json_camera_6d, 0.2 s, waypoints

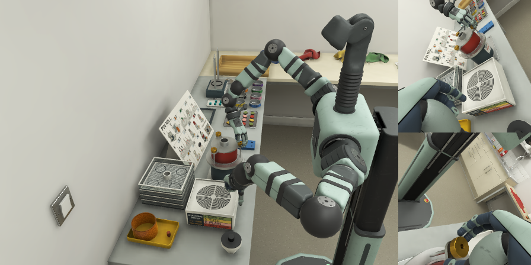R 192 45 1561, 4 83 55, 38 50 -78, 36, tips 12 15 104, 20 64 105, 5 64 105, -9 34 55. L 127 215 1162, 5 83 55, 31 51 -80, 41, tips 13 -2 104, 12 -76 106, 5 -37 63, -8 -34 56. Base. Camera 1118, -5 -83 -55
{"right": {"position": [0.192, 0.045, 1.561], "rotation": [0.925, -0.241, 0.292, 0.376, 0.495, -0.783], "gripper": 0.036, "thumb": [0.012, 0.015, 0.104], "index": [0.020, 0.064, 0.105], "middle": [0.005, 0.064, 0.105], "ring": [-0.009, 0.034, 0.055]}, "left": {"position": [0.127, 0.215, 1.162], "rotation": [0.950, -0.211, 0.229, 0.307, 0.510, -0.804], "gripper": 0.041, "thumb": [0.013, -0.002, 0.104], "index": [0.012, -0.076, 0.106], "middle": [0.005, -0.037, 0.063], "ring": [-0.008, -0.034, 0.056]}, "base": [0.000, 0.000, 0.000]}

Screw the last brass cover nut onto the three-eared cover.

{"right": {"position": [0.192, 0.044, 1.559], "rotation": [0.722, -0.412, 0.556, 0.690, 0.363, -0.626], "gripper": 0.036, "thumb": [0.012, 0.015, 0.104], "index": [0.020, 0.064, 0.105], "middle": [0.005, 0.064, 0.105], "ring": [-0.009, 0.034, 0.055]}, "left": {"position": [0.127, 0.216, 1.161], "rotation": [0.950, -0.211, 0.229, 0.307, 0.512, -0.803], "gripper": 0.041, "thumb": [0.013, -0.002, 0.104], "index": [0.013, -0.075, 0.106], "middle": [0.005, -0.037, 0.063], "ring": [-0.008, -0.034, 0.055]}, "base": [0.000, 0.000, 0.000]}
